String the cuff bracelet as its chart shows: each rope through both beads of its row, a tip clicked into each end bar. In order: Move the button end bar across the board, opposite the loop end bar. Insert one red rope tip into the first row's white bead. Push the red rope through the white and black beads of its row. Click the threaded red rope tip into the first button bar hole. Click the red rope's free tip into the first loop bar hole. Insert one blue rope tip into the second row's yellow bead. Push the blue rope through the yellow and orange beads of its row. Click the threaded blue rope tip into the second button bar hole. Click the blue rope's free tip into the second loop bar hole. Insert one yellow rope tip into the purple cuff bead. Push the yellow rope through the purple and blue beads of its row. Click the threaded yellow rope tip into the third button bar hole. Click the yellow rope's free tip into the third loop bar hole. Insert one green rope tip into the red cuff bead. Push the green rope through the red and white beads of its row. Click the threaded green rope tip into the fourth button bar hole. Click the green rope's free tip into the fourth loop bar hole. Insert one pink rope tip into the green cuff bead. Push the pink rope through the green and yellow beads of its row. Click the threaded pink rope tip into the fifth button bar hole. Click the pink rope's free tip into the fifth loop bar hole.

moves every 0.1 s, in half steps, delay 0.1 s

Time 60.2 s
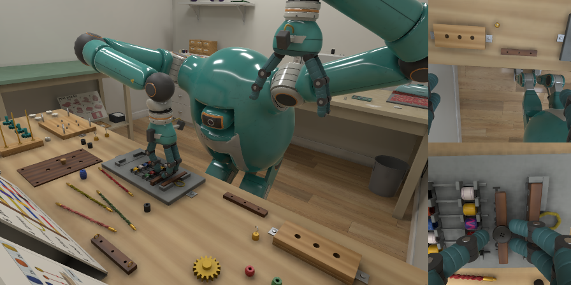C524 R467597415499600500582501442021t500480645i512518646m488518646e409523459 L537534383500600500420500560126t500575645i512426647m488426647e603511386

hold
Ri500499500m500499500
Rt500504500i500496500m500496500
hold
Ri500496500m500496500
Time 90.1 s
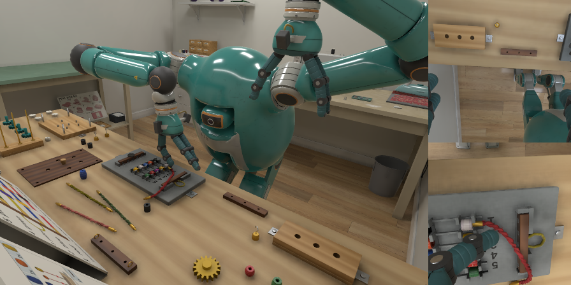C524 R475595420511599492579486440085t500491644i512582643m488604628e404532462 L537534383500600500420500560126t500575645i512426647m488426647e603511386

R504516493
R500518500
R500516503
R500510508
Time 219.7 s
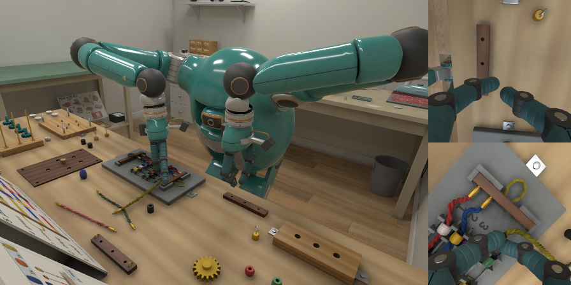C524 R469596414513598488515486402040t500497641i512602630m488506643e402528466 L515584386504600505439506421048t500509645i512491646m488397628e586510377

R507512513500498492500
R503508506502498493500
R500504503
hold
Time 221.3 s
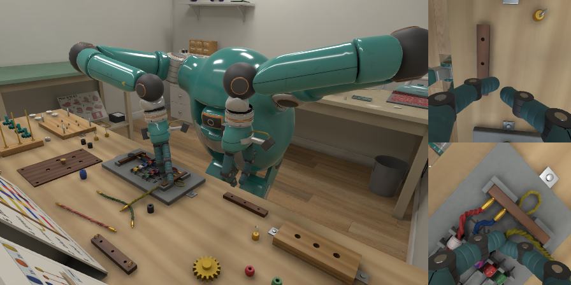C524 R470598416519598489515486402040t500497641i512602630m488506643e400531468 L515584386504600505439506421048t500509645i512491646m488397628e586510377

hold
R500500500499500499500
R497500506496496496500
R491502511493492493500
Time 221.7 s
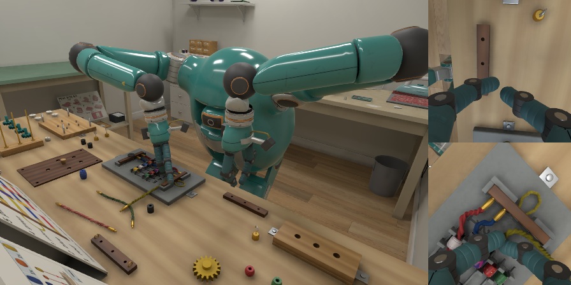C524 R470598417519597488516485402040t500497641i512602630m488506643e399531469 L515584386504600505439506421048t500509645i512491646m488397628e586510377

R490502512495492494500
R491502508499496496500
R494500505500498497500
R494500505
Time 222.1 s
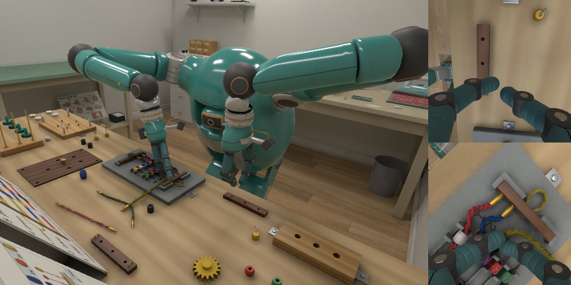C524 R468598419524596486519481404040t500497641i512602630m488506643e396533473 L515584386504600505439506421048t500509645i512491646m488397628e586510377

R491500505
R491502505
hold
R499500501
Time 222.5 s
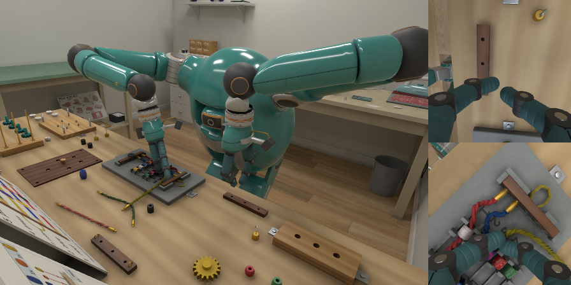C524 R467599420524596486519481404040t500497641i512602630m488506643e395533475 L515584386504600505439506421048t500509645i512491646m488397628e586510377

hold
hold
hold
hold
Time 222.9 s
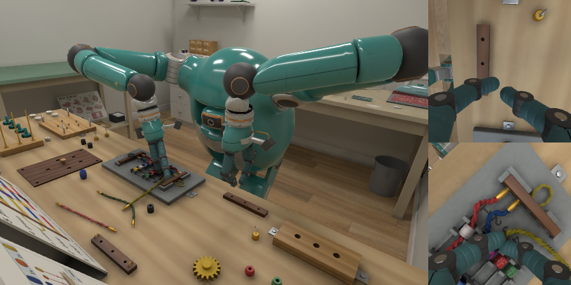C524 R467598420524596486519481404040t500497641i512602630m488506643e395533475 L515584386504600505439506421048t500509645i512491646m488397628e586510377

hold
hold
Rt500506497m500488494
Rt500492504m500503503
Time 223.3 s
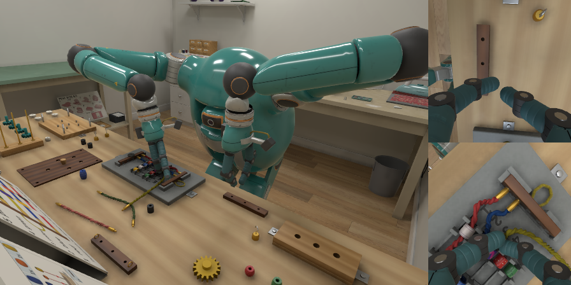C524 R467598420524596486519481404040t500497641i512602630m488506643e395533475 L515584386504600505439506421048t500509645i512491646m488397628e586510377

Rt500490506m500505505
Rt500489506m500506505
Rt500490504m500503502
Rt500492501m500498498
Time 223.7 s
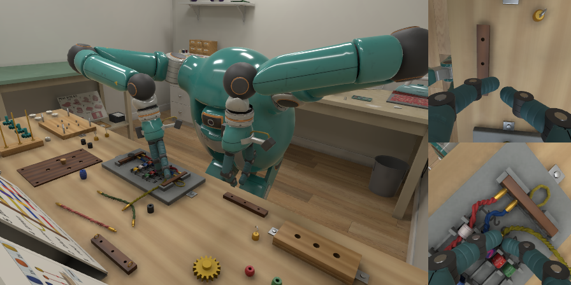C524 R467598419524596486519481404046t500493644i512602630m488511648e395533474 L515584386504600505439506421048t500509645i512491646m488397628e586510377

Rt500494499m500497497
Rt500495499
Rt500495501m500499499
Rt500495504
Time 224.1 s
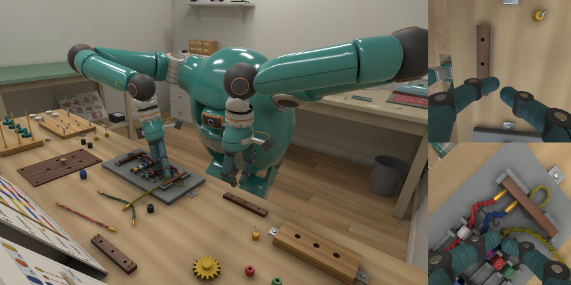C524 R467598419524596486519481404045t500493641i512602630m488508645e395533474 L515584386504600505439506421048t500509645i512491646m488397628e586510377

Rt500496506
Rt500497507
Rt500495507
hold
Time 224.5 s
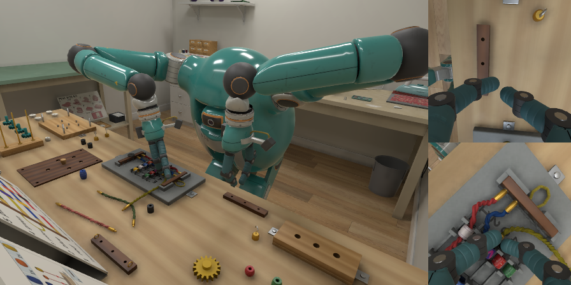C524 R467598420524596486519481404044t500494645i512602630m488508645e395532475 L515584386504600505439506421048t500509645i512491646m488397628e586510377

Rt500493503
Rt500491499
Rt500487499
Rt500487499
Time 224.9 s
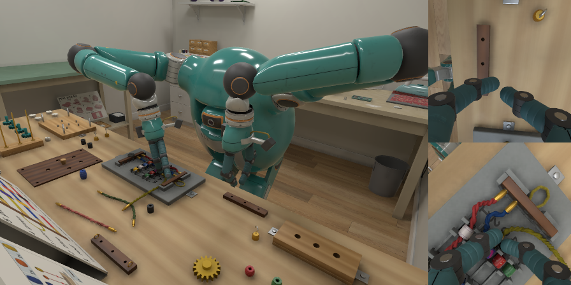C524 R467598419524596486519481404044t500494645i512602630m488508645e395533474 L515584386504600505439506421048t500509645i512491646m488397628e586510377

R497502503t500488498
R496496504t500490499
R496488504501498501500t500493502
R496484501500494503500t500499505
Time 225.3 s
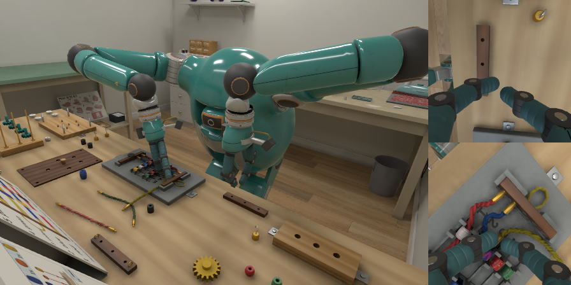C524 R467597420524596486520481404053t500485641i512602630m488508645e395532474 L515584386504600505439506421048t500509645i512491646m488397628e586510377

R502488496498488504500t500504504
R503494494498476507500m500500501
R502496493495468510500
R503496492495466510500e510492485
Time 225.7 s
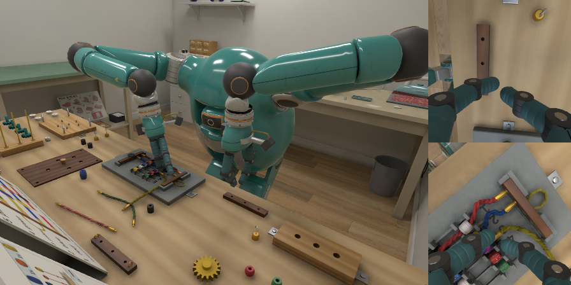C524 R467595419522597488533481408051t500487646i512602630m488508645e396531472 L515584386504600505439506421048t500509645i512491646m488397628e586510377

R503496492497466511500e513492482
R503498492497466511500e512494483
R500498492495466510500e513492485
R500498492497466511500
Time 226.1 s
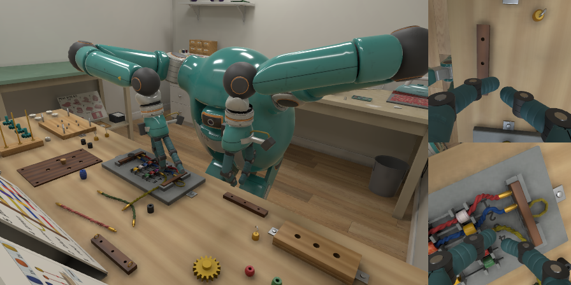C524 R468595417517598490557482420050t500488646i512602630m488508646e399529469 L515584386504600505439506421048t500509645i512491646m488397628e586510377

R502496493497466511500
R504496493495466510500
R502498493497472508500
R500498497498486504500
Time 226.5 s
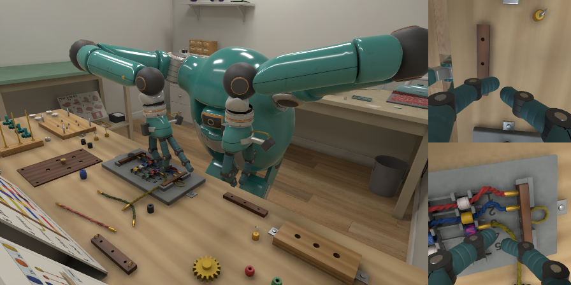C524 R468594415512599491577485438050t500488646i512602630m488508646e402529466 L515584386504600505439506421048t500509645i512491646m488397628e586510377

R500500500
hold
hold
Rt500498500m500513501
Rt500499500m500515502
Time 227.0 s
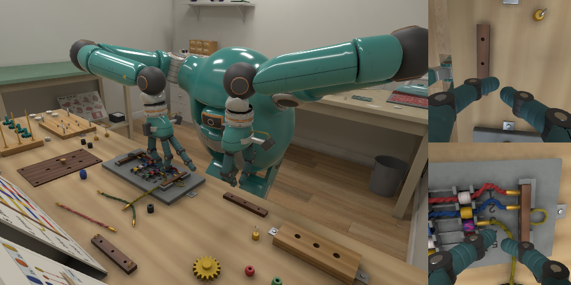C524 R468594415511599491579486440051t500488646i512602630m488509646e402529466 L515584386504600505439506421048t500509645i512491646m488397628e586510377

Rt500500499m500523505
Rm500523503
Rm500524502
Rm500524499
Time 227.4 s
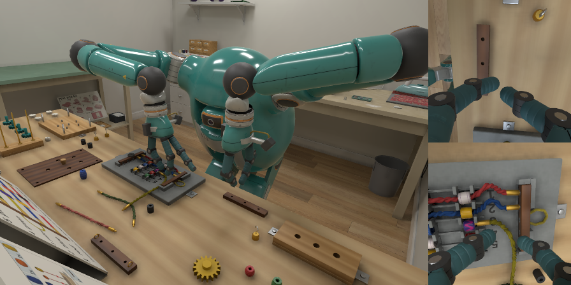C524 R468594415511599491579486440064t500487645i512602630m488534650e402529466 L515584386504600505439506421048t500509645i512491646m488397628e586510377

Rm500524497
Rm500524495
Rm500519496
Rm500513497
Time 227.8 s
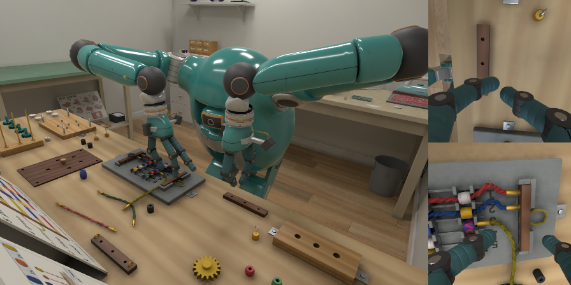C524 R468594415511599491579486440078t500488645i512602630m488563647e402529466 L515584386504600505439506421048t500509645i512491646m488397628e586510377

Rm500509498
Rm500508498
R501502499m500507498
R510512499t500501500m500507498
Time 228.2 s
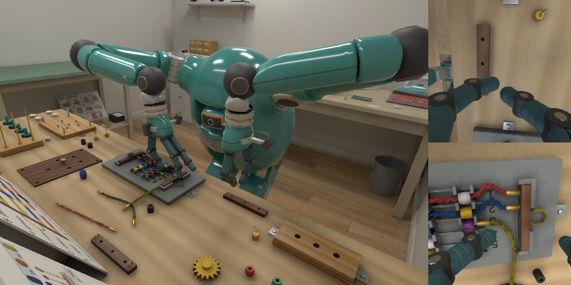C524 R468594415511599491579486440084t500487645i512602630m488576645e402529465 L515584386504600505439506421048t500509645i512491646m488397628e586510377

R517524498503500500500m500506498
R513526499t500502499
R504520499m500501500
R496512504
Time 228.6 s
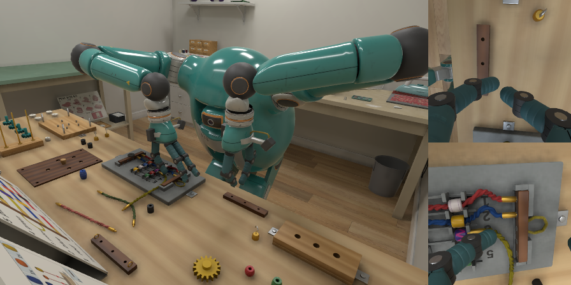C524 R471598415511599492579486440086t500489645i512602630m488583643e403531463 L515584386504600505439506421048t500509645i512491646m488397628e586510377

R490506507t500501499
R487504510
R488500508
R496486504
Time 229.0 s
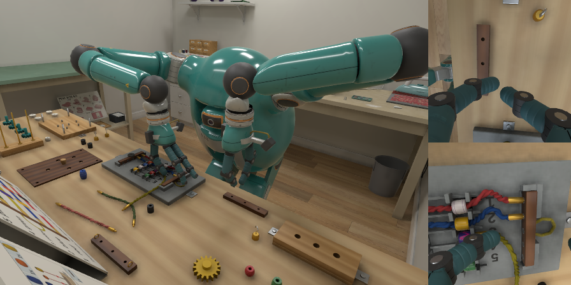C524 R469599416511599492579486440083t500492642i512602630m488582643e402532465 L515584386504600505439506421048t500509645i512491646m488397628e586510377

R500474500
R499474496t500499501
R492482494
R493490496
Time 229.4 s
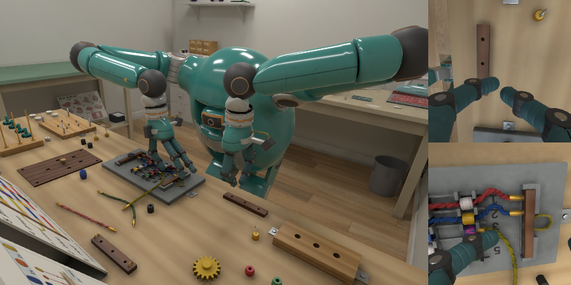C524 R468595416511599492579486440085t500490644i512602630m488582643e401530466 L515584386504600505439506421048t500509645i512491646m488397628e586510377

hold
hold
hold
R509504486e509498489
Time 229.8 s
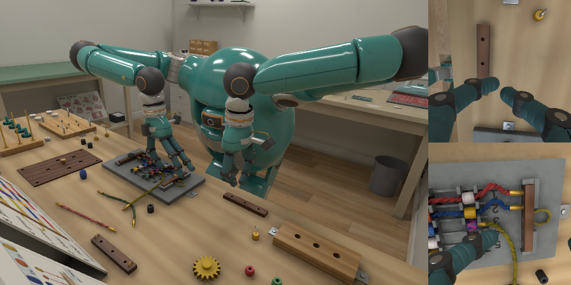C524 R467594416511599492579486440085t500490644i512602630m488582643e401529466 L515584386504600505439506421048t500509645i512491646m488397628e586510377

R516510474497498500500e518502478
R513514479e512506483
R504518493e506508492 Le500498500
R500516500
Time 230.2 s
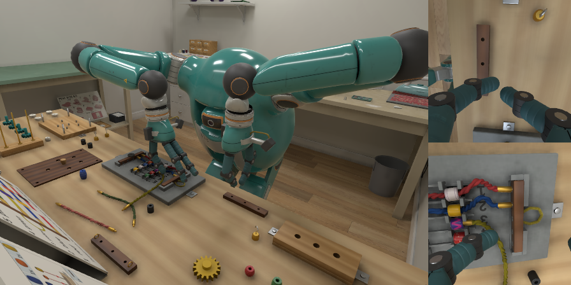C524 R470597412511599491580486441085t500490644i512602630m488582643e404530463 L515584386504600505439507421048t500509645i512491646m488397628e586511377

R499516501
R498514507
R500506511
R498504516
